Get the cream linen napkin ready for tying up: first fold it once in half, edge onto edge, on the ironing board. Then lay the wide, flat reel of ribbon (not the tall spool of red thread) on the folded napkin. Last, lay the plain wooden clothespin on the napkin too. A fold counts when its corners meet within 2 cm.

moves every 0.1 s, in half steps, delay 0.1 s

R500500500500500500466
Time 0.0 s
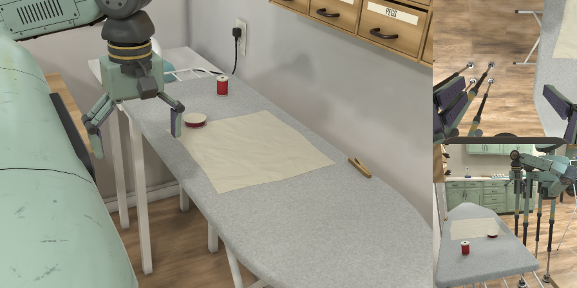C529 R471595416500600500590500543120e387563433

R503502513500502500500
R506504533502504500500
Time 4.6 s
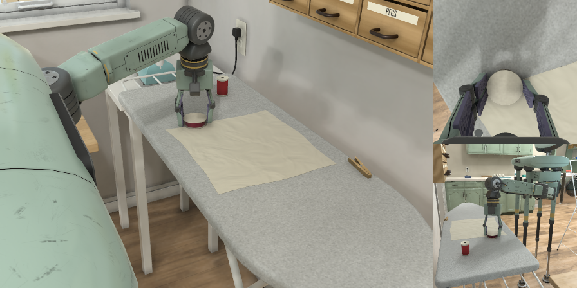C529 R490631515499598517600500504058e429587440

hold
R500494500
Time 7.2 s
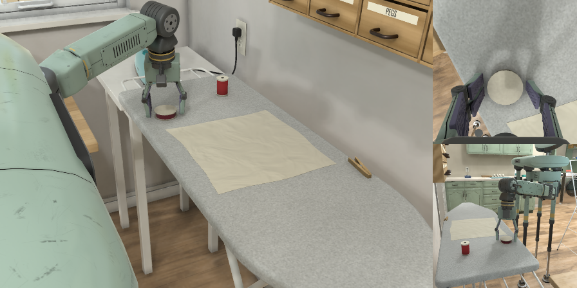C529 R471631527499599517600500504079e422587442

hold
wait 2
R501482494500498498500
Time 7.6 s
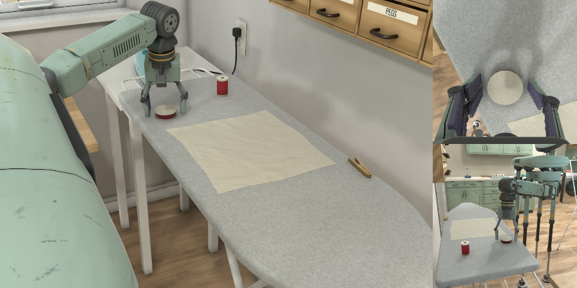C529 R471631527499599517600500504078e422587442

R504460484501498496540
R508438467500494494540
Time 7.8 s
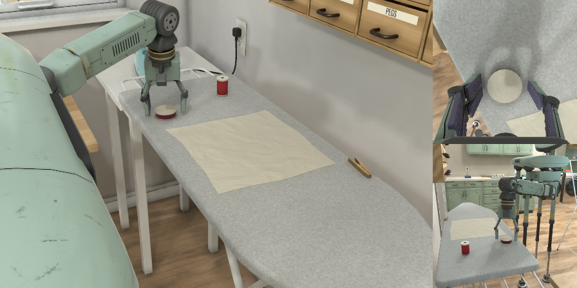C529 R471627525501598517600499505079e420585442

R515434448499492489540
R522458427497486481537
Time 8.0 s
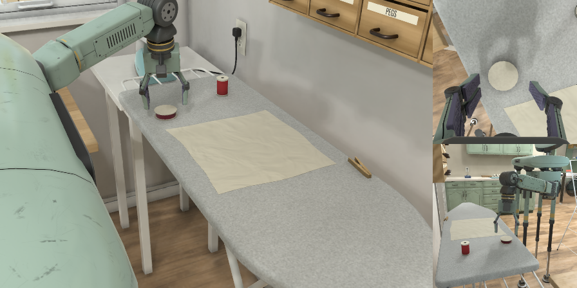C529 R473620520503598517600495508091e415582442

R528486406496480474500
R533506395494478474500e400528504
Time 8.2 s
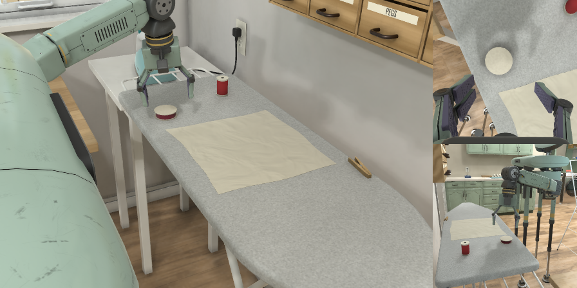C529 R475618511511598517598487515108e404582443

R536512391494480474500e417534502
R536514391494480474500e428534498
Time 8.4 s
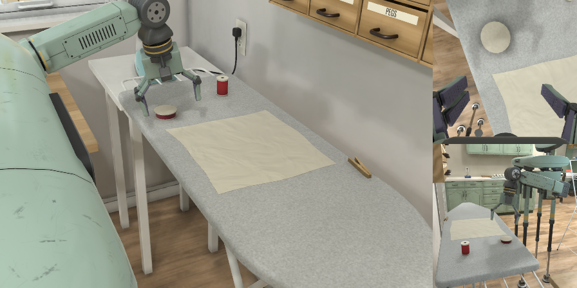C529 R479619500518597517595478522120e394585443

R535516395495480472500e434526494
R536516398494482474500e446530495
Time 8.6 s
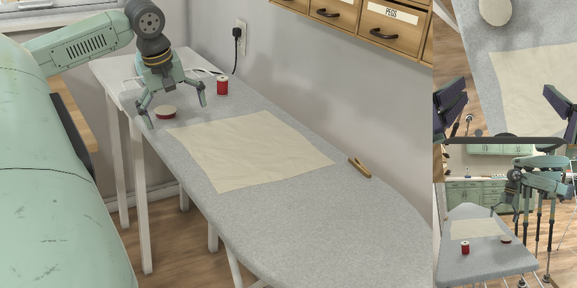C529 R482621489526595518591469529120e387588442

R532514407494484476500e458530496
R525510426495488480500
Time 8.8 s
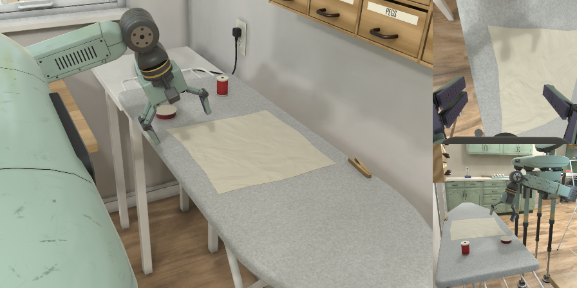C529 R486622479533593519586462535120e383591442

R517508451495492486500
R510504476498496493500
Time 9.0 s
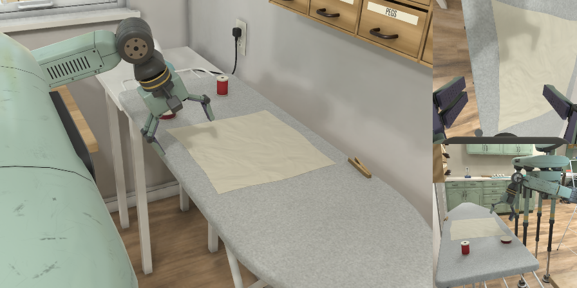C529 R487623473537591519582458539120e380593441

R504502491499498498500
hold
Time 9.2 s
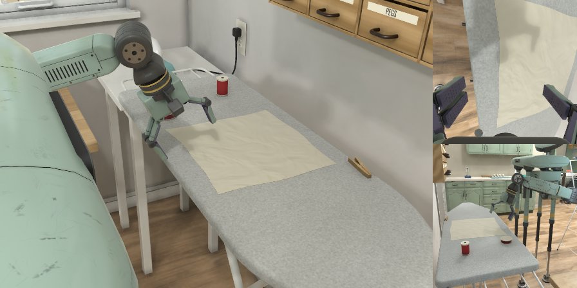C529 R488623472538591519581458539120e380593441

hold
R500522500
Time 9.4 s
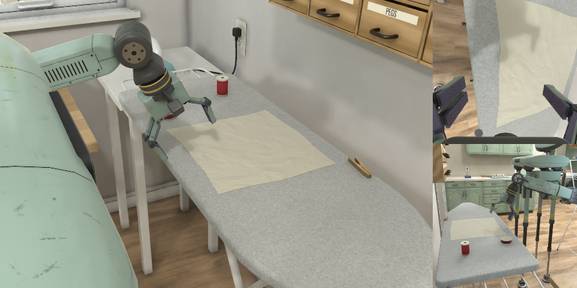C529 R488623472538591519581458540120e380593441

R500546500
R500566500
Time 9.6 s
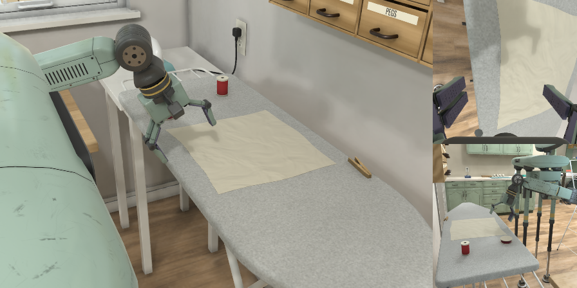C529 R488628472538591518581458540120e379595441

R500572502
R500562500
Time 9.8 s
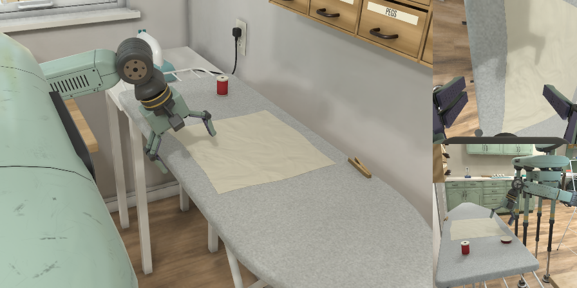C529 R488635472538591518581458540120e378599441

R500544500
R500532500
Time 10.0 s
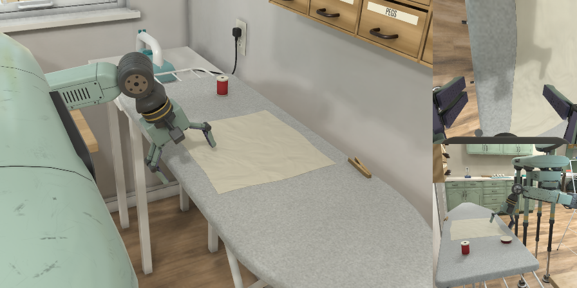C529 R488640472538591518582458540120e378601441

R500526500
R500516500
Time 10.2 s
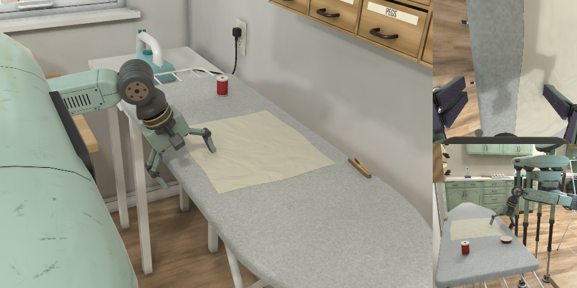C529 R488643472538591519581457539120e378603441

hold
hold
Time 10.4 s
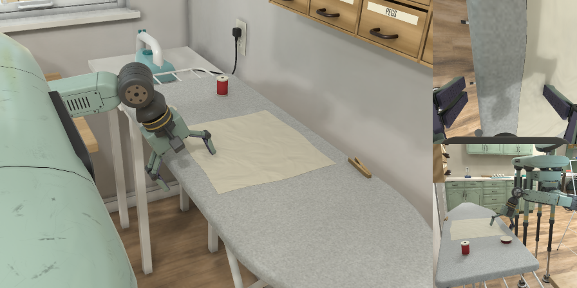C529 R488643472539590519581457539120e377603441

R493504496
R484502492
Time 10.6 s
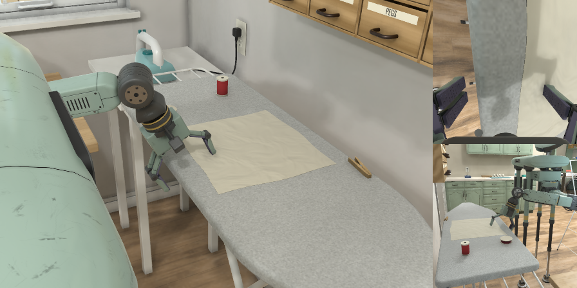C529 R488643472539590519581457539120e377603441

R472502487
R465502483
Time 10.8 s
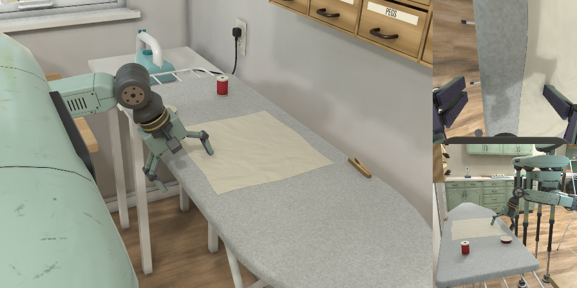C529 R485643471539590519581457539120e374603440

R461502482
R461502482
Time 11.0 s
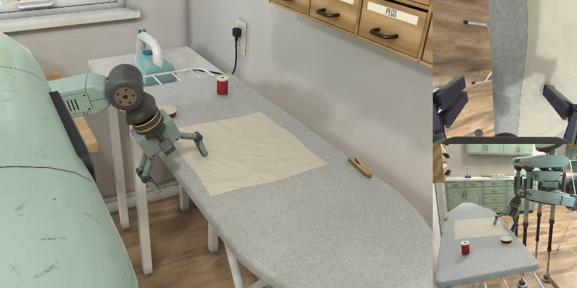C529 R482643469539590519581457539120e371603439

R461502482
R462502480
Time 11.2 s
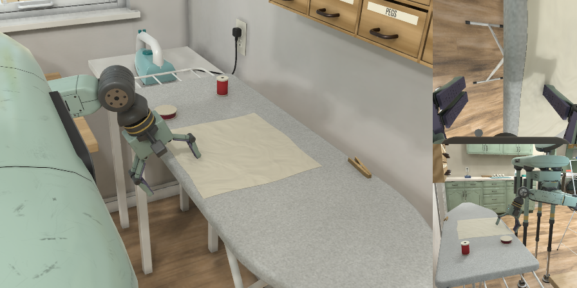C529 R478643467539590519581457539120e367604437

R462502480
R463502482
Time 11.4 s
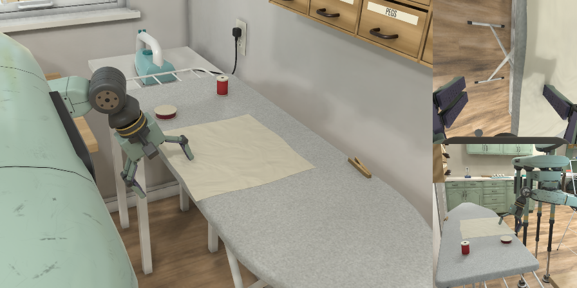C529 R474643465539590519581457539120e363604435

R468502486e475506485
R478500488e485506494
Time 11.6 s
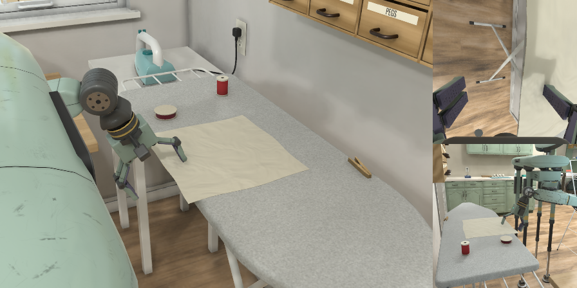C529 R471643463539590519581457539120e360604433

R498492485
R515484481
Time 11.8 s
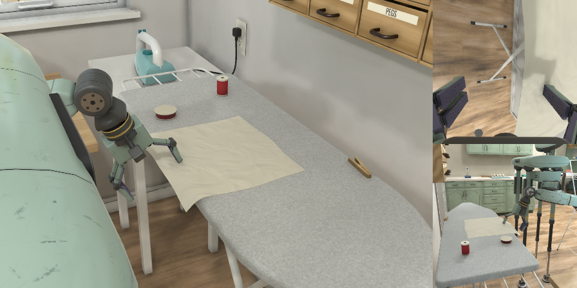C529 R470643462539590519581457540120e359605433

R532482471503500495500
R540488463507500487488
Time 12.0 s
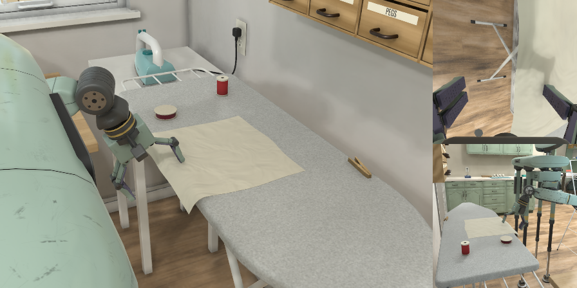C529 R473641459540590519581456539120e361603434

R546492456509500482500
R547494460510500478477
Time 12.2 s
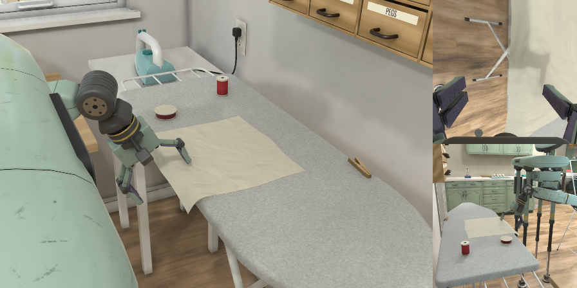C529 R478640455545586522578450538115e362605434

R541494475510500478500
R535494492509500480477
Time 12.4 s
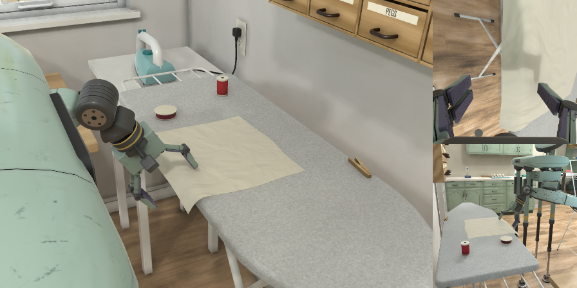C529 R482639452552582526573442536098e362607434

R531496508508500485500
R530498514504500491500
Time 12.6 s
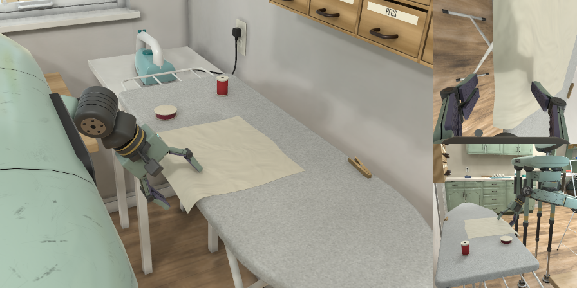C529 R486639452556578528570437534084e363609435

R524488512
R515474508
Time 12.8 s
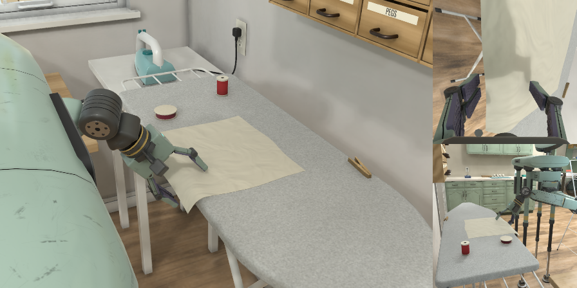C529 R488638454558577528569436534084e364610436

R505462503
R502456500
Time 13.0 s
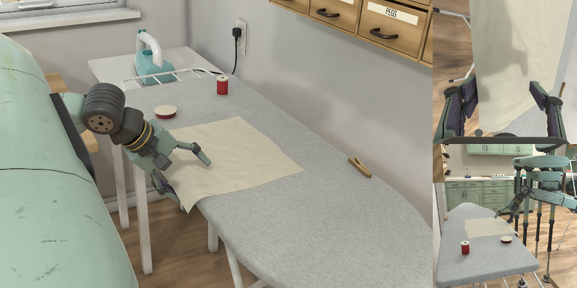C529 R489634454558577528569436534084e366607436

R500458500
R500462500
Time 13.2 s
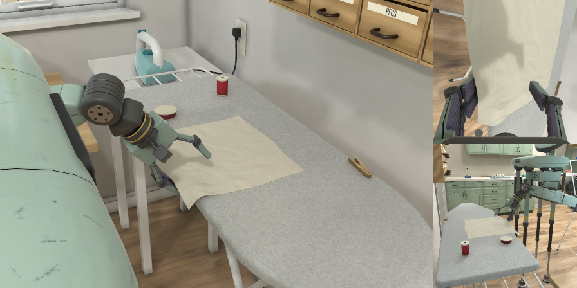C529 R489629454558577529569436534084e366604437

R494476499e498496500
R490486498500500500487
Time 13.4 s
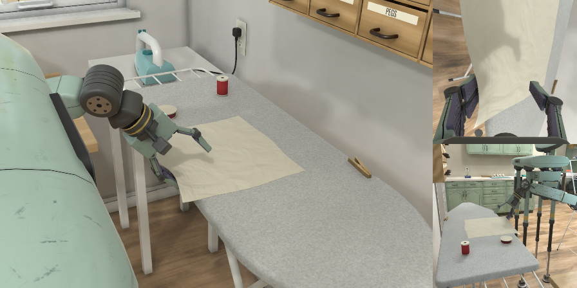C529 R489626454558577529569436534084e366603437

R489496495
R489498493500500500475
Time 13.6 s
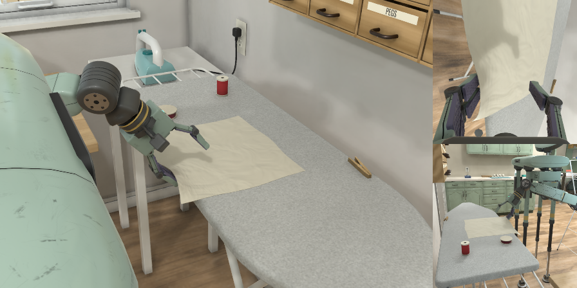C529 R487626454558577528569436534078e365604436

R489502493
R491502496500500500474
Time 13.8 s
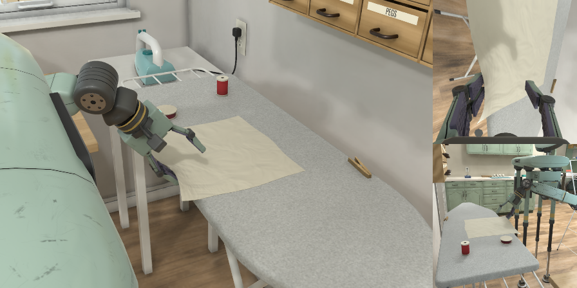C529 R486626453558577529569436534062e364604436

R491502496
R491502496500500500479
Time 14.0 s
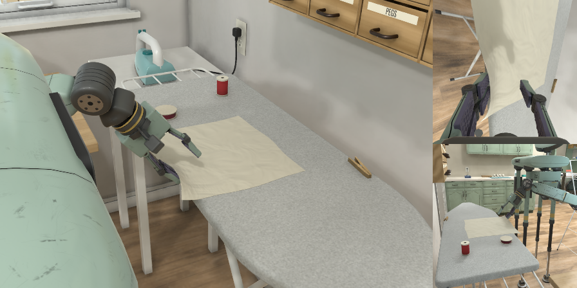C529 R485626452558577529569436534045e363604435

R491504496
R493506496500500500460
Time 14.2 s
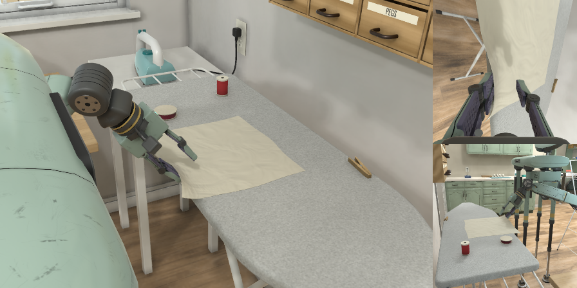C529 R484626452558577529569436534033e362604435

R495506497
R494506499
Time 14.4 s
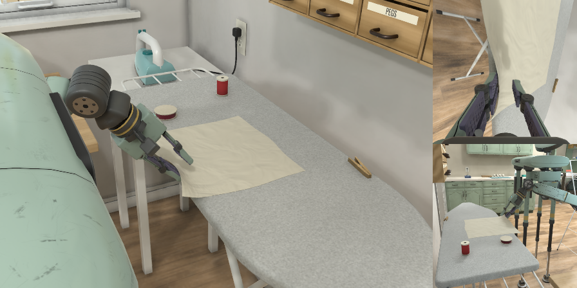C529 R484627452558577529569436534018e361605434

R496506499
hold
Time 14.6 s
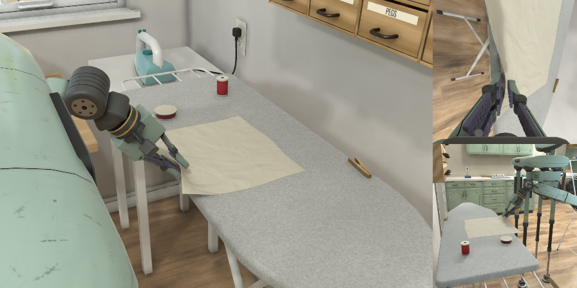C529 R483628451558577529569436534002e361605434

R499502498
hold
